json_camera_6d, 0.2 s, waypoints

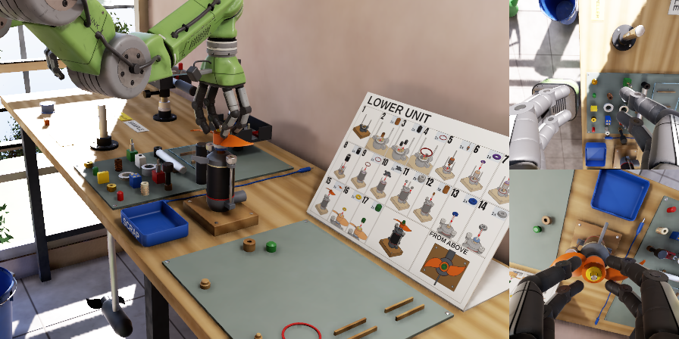R -69 -87 1138, -3 93 37, -80 -25 55, 30, tips 19 -23 146, 18 23 147, -18 23 146, -18 -23 147. L -443 -244 1370, -4 92 38, 84 -18 52, 63, tips 18 40 147, 18 -39 147, -18 -39 147, -18 39 147. Base. Camera 555, 4 -92 -38
{"right": {"position": [-0.069, -0.087, 1.138], "rotation": [-0.605, 0.275, -0.747, -0.796, -0.247, 0.553], "gripper": 0.030, "thumb": [0.019, -0.023, 0.146], "index": [0.018, 0.023, 0.147], "middle": [-0.018, 0.023, 0.146], "ring": [-0.018, -0.023, 0.147]}, "left": {"position": [-0.443, -0.244, 1.370], "rotation": [-0.548, -0.339, 0.765, 0.836, -0.178, 0.520], "gripper": 0.063, "thumb": [0.018, 0.040, 0.147], "index": [0.018, -0.039, 0.147], "middle": [-0.018, -0.039, 0.147], "ring": [-0.018, 0.039, 0.147]}, "base": [0.000, 0.000, 0.000]}

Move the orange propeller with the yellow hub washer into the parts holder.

{"right": {"position": [-0.068, -0.080, 1.140], "rotation": [-0.607, 0.279, -0.744, -0.794, -0.252, 0.553], "gripper": 0.030, "thumb": [0.019, -0.023, 0.146], "index": [0.018, 0.023, 0.146], "middle": [-0.018, 0.023, 0.146], "ring": [-0.018, -0.024, 0.146]}, "left": {"position": [-0.443, -0.244, 1.369], "rotation": [-0.559, -0.337, 0.758, 0.828, -0.183, 0.530], "gripper": 0.064, "thumb": [0.018, 0.040, 0.147], "index": [0.018, -0.040, 0.147], "middle": [-0.018, -0.040, 0.147], "ring": [-0.018, 0.040, 0.147]}, "base": [0.000, 0.000, 0.000]}
